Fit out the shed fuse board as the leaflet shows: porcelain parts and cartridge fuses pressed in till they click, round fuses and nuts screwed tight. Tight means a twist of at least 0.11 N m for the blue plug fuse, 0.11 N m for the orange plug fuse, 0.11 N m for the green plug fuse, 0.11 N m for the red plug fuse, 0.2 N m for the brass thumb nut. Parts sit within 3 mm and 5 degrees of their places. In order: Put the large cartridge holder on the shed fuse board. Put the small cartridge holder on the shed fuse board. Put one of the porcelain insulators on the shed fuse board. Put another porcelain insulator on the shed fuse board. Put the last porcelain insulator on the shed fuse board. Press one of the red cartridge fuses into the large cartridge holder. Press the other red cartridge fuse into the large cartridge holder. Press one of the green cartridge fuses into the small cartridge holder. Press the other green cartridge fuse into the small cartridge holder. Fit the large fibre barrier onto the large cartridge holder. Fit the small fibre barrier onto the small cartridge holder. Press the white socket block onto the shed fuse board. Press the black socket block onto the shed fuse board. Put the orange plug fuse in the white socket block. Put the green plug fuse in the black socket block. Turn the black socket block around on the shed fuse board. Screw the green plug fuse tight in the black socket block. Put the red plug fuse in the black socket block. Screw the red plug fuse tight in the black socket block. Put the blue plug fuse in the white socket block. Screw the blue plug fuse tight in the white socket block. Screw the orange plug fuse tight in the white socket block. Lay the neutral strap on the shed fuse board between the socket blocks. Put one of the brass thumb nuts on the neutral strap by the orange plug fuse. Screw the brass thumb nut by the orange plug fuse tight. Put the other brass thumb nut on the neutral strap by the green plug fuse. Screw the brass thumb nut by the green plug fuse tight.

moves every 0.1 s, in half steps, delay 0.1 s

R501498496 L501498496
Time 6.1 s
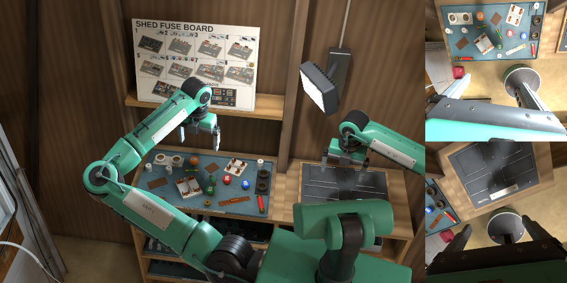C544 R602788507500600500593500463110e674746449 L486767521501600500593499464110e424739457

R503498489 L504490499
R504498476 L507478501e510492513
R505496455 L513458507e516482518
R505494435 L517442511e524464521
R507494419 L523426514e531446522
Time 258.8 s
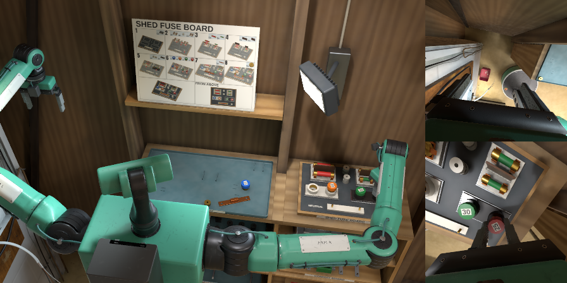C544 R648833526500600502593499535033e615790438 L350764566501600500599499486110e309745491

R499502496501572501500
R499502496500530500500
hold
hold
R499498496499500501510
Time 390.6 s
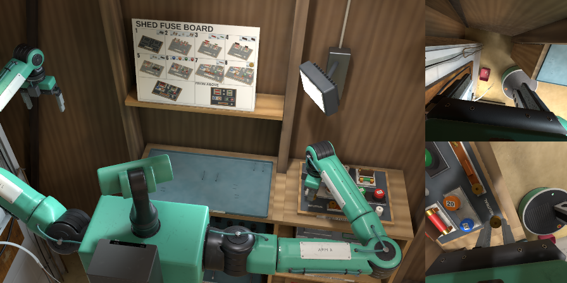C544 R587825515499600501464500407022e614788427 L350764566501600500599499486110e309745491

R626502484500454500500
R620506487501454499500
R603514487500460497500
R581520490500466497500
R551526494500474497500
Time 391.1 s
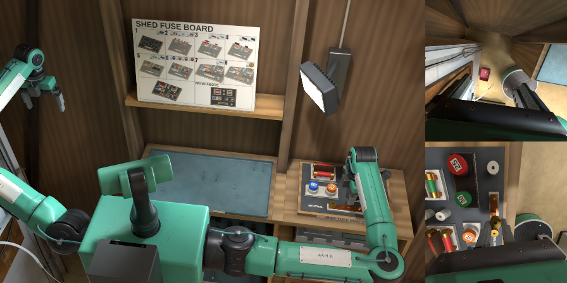C544 R619827511498600501504501400022e613786419 L350764566501600500599499486110e309745491

R528528497501482499500
R510518499500490500500
hold
hold
R499498499
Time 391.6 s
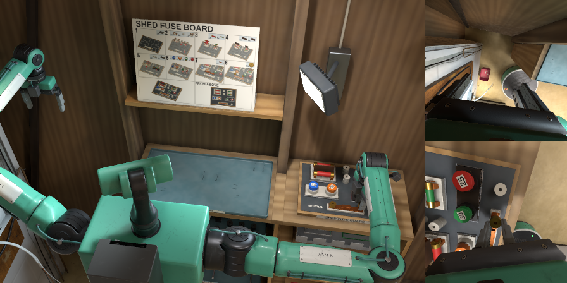C544 R627832510499600501518501402022e613786418 L350764566501600500599499486110e309745491

hold
hold
R496498499
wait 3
R497502500501500499500
R497506500
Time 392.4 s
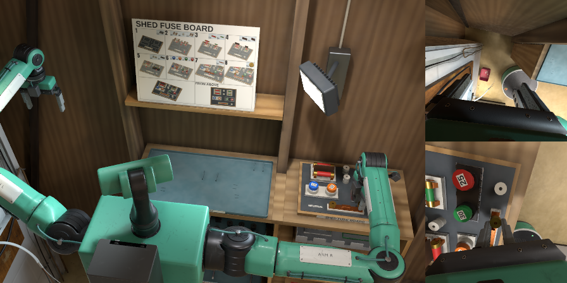C544 R626832511499600501518501402022e613786418 L350764566501600500599499486110e309745491

R497510500
R499510499
R499508499
R499506499
R499506499
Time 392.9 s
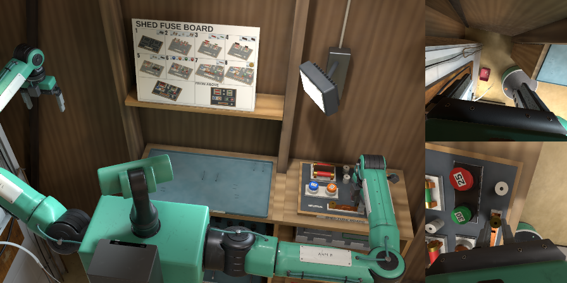C544 R626835511500600501518501402022e613786418 L350764566501600500599500486110e309745491

R499506499
R499504499
hold
hold
hold
R499504501500548500500
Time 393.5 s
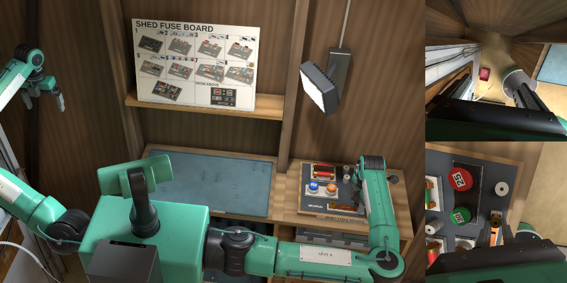C544 R626836511500600501518501402022e613786418 L350764566501600500599499486110e309745491

R499504504501596501500
R500504506501618501500
R501504504501618501500
R503504506501620501500
R504504504500620500500
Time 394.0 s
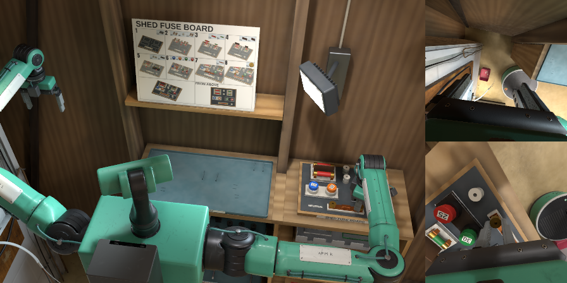C544 R626836512499600501437501422022e613786419 L350764566501600500599499486110e309745491

R506504503500620500500
R506504500501620501500
R506504500501620501500
R507504499500620500500
R506504497500620500500
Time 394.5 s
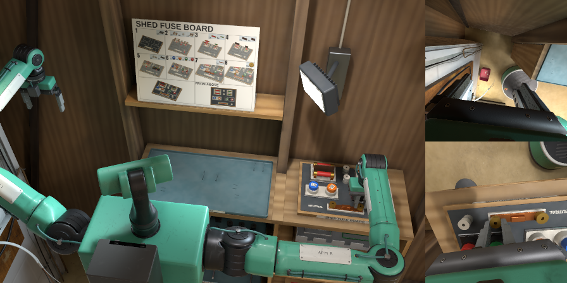C544 R628836513499600501402499518022e613786420 L350764566501600500599499486110e309745491

R506504494500620500500
R504504493500620500500
R504504493501622501500
R503504491501622501500
R500504492501620501500e501504496
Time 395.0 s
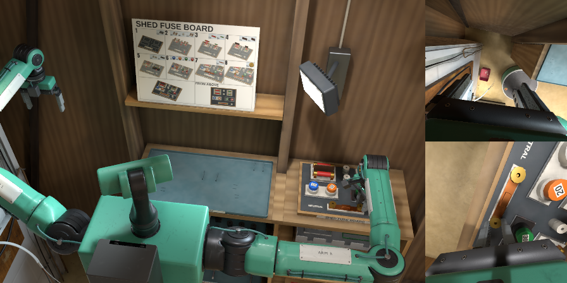C544 R629836512500600502470498595022e613786419 L350764566501600500599499486110e309745491

R500504492499620501500
R497504492499618501500
R497504492500620500500
R496504493501620501500
R493504493501622501500
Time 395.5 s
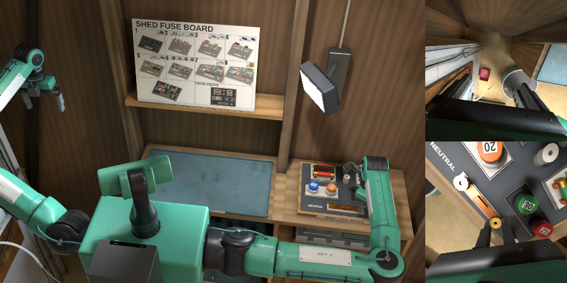C544 R629836510500600501569499572022e613786418 L350764566501600500599499486110e309746491

R494504494499614501500
R496504496499572501500
hold
R497504497500506500500
hold
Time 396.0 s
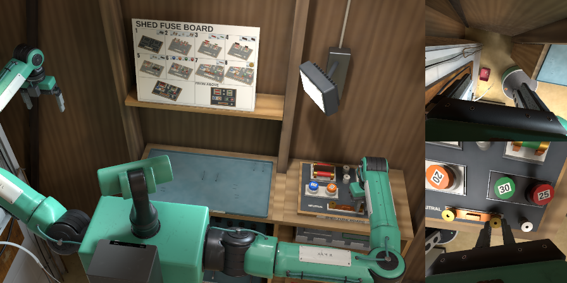C544 R628836510500600502599500516022e613785417 L350764566501600500599499486110e309746491

hold
R497500503499500501510
R497498509499492501509
R497498509500452500500
R500496503501410499500
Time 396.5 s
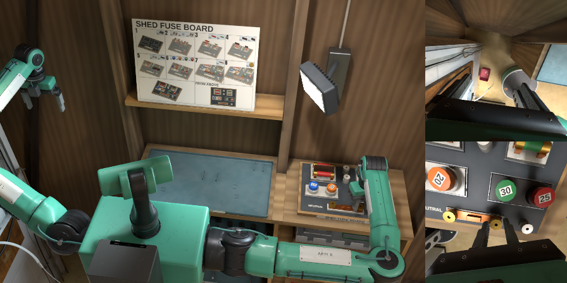C544 R628836511499600501598501521031e613786418 L350764566501600500599499486110e309746491

R499496499501388499500
R499498499500384500500
R499500499499384499500
R499498499501384499500
R499498499501384499500
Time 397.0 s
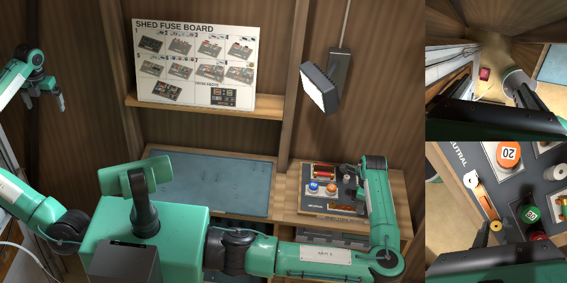C544 R628836511499600501534499594031e613786418 L350764566501600500599500486110e309746491

R500498497500384500500
R500498497499382499500
R499498499501384499500
R499498499501382499500
R500498497500384500500
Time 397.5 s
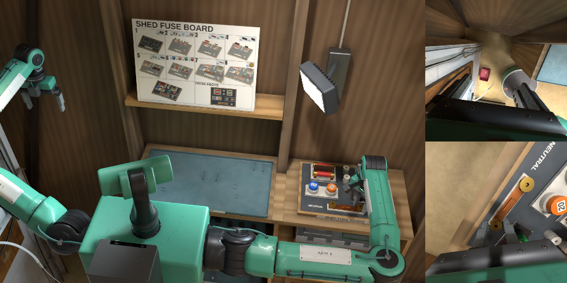C544 R628836511499600502435498576031e613785418 L350764566501600500599499486110e309746491

R499498499500384500500
R499498499500382500500
R499498499501382499500
R500498497501384499500e503508503
R499498499500384500500
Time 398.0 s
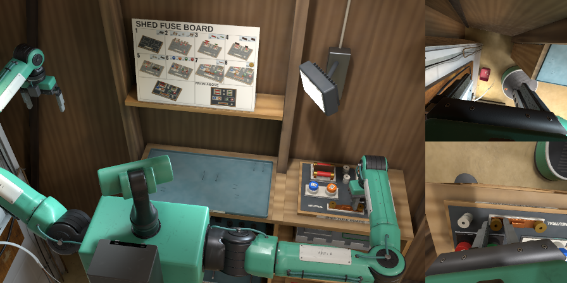C544 R628836511499600502402500481031e613785418 L350764566501600500599499486110e309746491

R500498500500384500500
R499498499499382499500
R499498499501384499500
R499498499501382499500
R500498497500384500500
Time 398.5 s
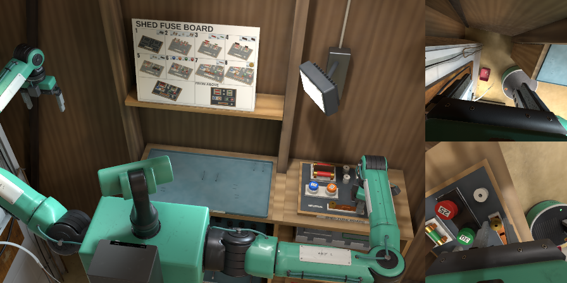C544 R628836511499600502468501405031e613786418 L350764566501600500599499486110e309746491

R499498499499382499500
R499498499500384500500
R499498499500384500500
R500498497500392500500
R499498499501430499500
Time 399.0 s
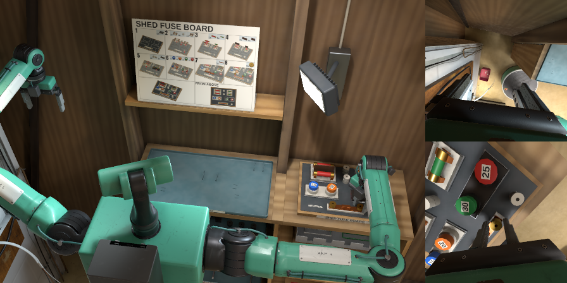C544 R628836511499600501567502426031e613785418 L350764566501600500599499486110e309746491

hold
R499498499500496500500
hold
hold
R500498497500500500469
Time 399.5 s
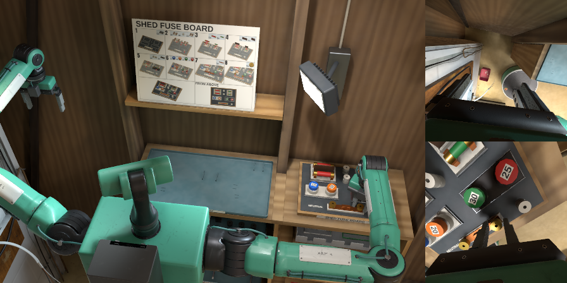C544 R628836511499600502581502441031e613785418 L350764566501600500599499486110e309746491

hold
hold
hold
R499498499500508500500
R499498499500548500500
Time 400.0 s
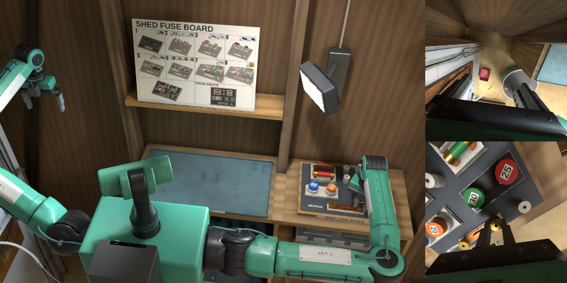C544 R628836511499600502581502441022e613785418 L350764566501600500599499486110e309746491

R499498499500590500500
R499498499500612500500
R499498499500616500500
R499498499500618500500
R499498499500616500500
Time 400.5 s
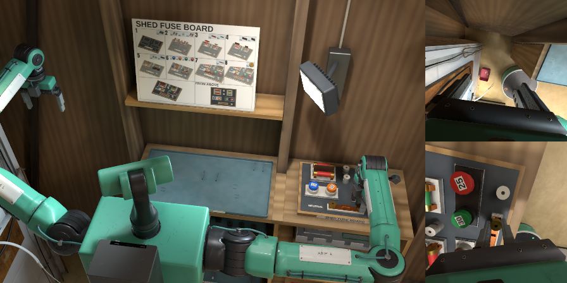C544 R628836511500600501509501400022e613785418 L350764566501600500599500486110e309746491

R499498499501616501500
R499498499501618501500
R499498499501618501500
R499498499501618501500
R499498499501616501500
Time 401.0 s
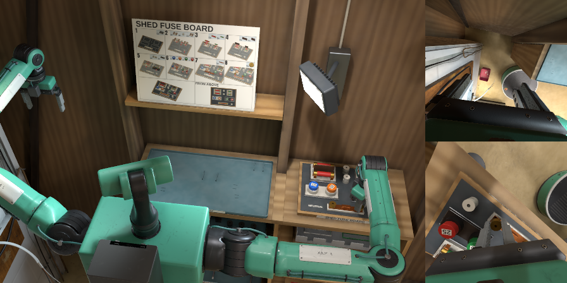C544 R628836511500600501417501444022e613785418 L350764566501600500599499486110e309746491

R499498499501616501500
R499498499501618501500
R499498499501618501500
R499498499501616501500
R500498497501618501500e504510504
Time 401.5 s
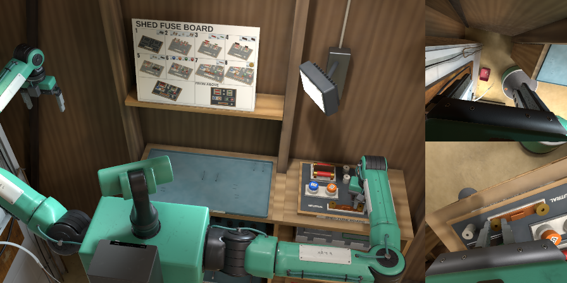C544 R628836511500600501410499544022e613784418 L350764566501600500599499486110e309746491

R500498497501618501500
R499498499501618501500
R500498497501618501500
R499498499501618501500
R500498497501618501500
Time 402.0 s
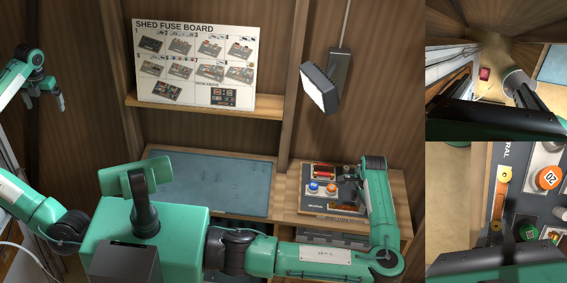C544 R628836511500600501495499600022e613785418 L350764566501600500599499486110e309746491

R500498497501616501500
R500498497501618501500
R499498499500618500500
R499498499500618500500
R499498499501608501500
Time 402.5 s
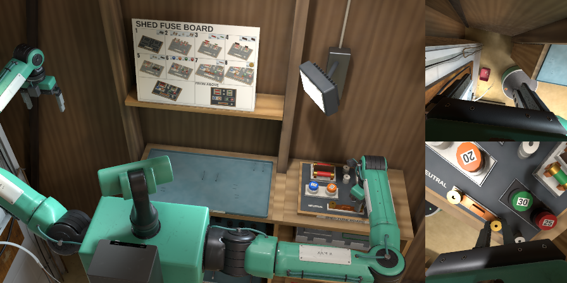C544 R628837511500600501585499553022e613785418 L350764566501600500599500486110e309746491

R500498497501570501500
hold
R500498497500506500500
hold
hold
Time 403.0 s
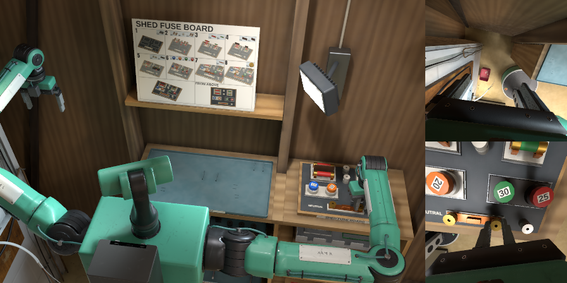C544 R628837511500600501599500513022e613785418 L350764566501600500599499486110e309746491

hold
hold
R499498499500498500510
R499498499500498500509
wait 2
R499498499500476500500
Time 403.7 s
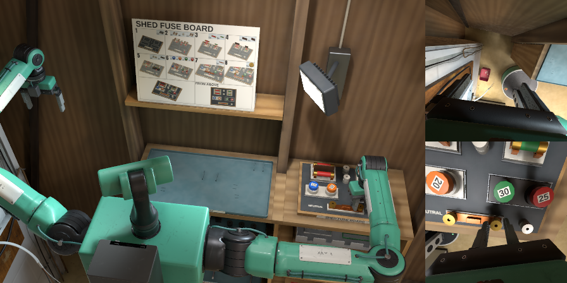C544 R628837511500600501599500514031e613785418 L350764566501600500599499486110e309746491

R499498499500430500500
R500498497500396500500
R499498499500386500500
R499498499500384500500
R499498499501384499500
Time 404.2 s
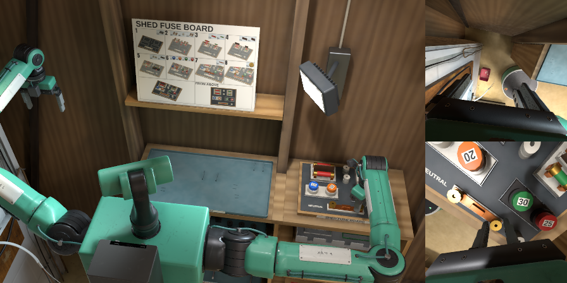C544 R628837511499600501571500570031e613784418 L350764566501600500599499486110e309746491

R500498497501384499500
R497498497501384499500
R499498499500382500500
R499498499499382499500e503508506
R499498499500382497500
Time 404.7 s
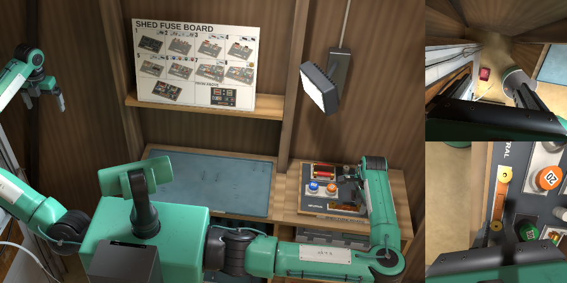C544 R628837511499600502474498597031e613784418 L350764566501600500599499486110e309746491

R499498499501384499500
R500498497500384500500
R499498499500384500500
R499498499500382500500
R499498499500382500500
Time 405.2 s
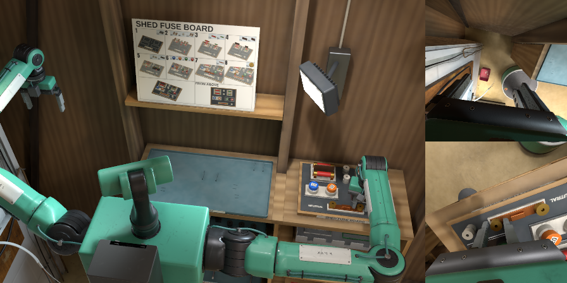C544 R628837511499600501403499525031e613784418 L350764566501600500599499486110e309746491

R500498497500384500500
R499498499501384499500
R499498499501384499500e503508500
R499498499500384500500
R500498500500384500500
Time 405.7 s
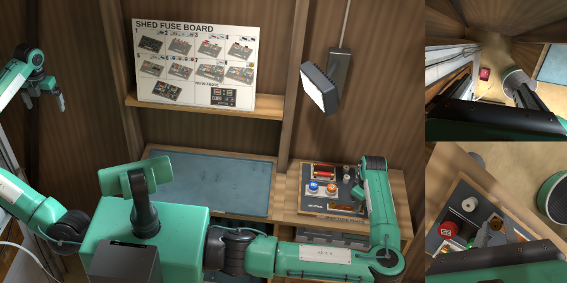C544 R628837511499600502431501428031e613785418 L350764566501600500599499486110e309746491

R500498497499382499500
R500498497500384497500
R499498499500384500500
R499498499500384500500
R499498499500382500500
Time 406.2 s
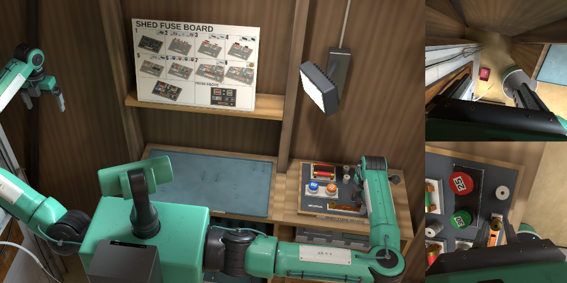C544 R628837511499600501529502404031e613785418 L350764566501600500599499486110e310746491

R500496497500408500500
R499498499500452500500
R499498499
hold
hold
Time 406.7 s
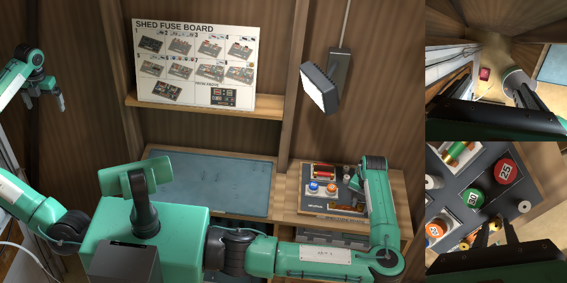C544 R628837511499600501580502440031e613785418 L350764566501600500599500486110e310746491

R499498499500502500469
hold
hold
hold
R499498499500524500500
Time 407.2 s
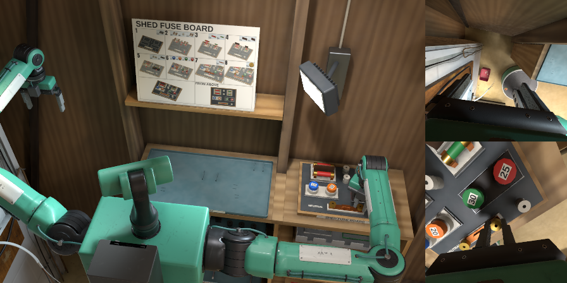C544 R628836511499600501580502439022e613785418 L350764566501600500599499486110e310746491

R499498499500570500500
R499498499500604500500
R499498499500616500500
R499498499500616500500
R499498499500616500500
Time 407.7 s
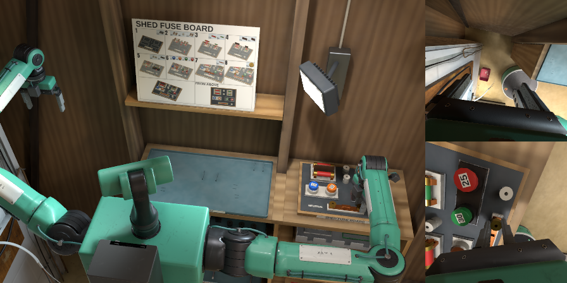C544 R628837511499600501517501402022e613785418 L350764566501600500599499486110e310746491

R499498499500618500500
R499498499500616500500
R499498499501616501500
R499498499501616501500e503506503
R499500499501618501500
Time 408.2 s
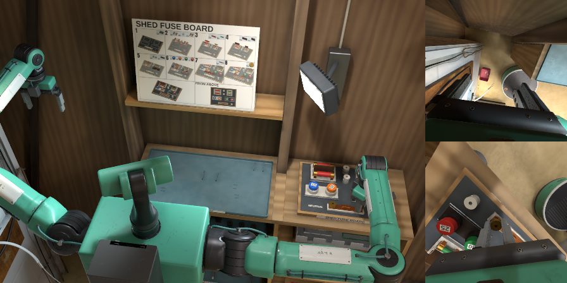C544 R628837511499600501423500436022e613784418 L350764566501600500599499486110e310746491

R499498499500618500500
R500500497500616500500
R500500497500618500500
R500500497501618501500
R500500497501618501500
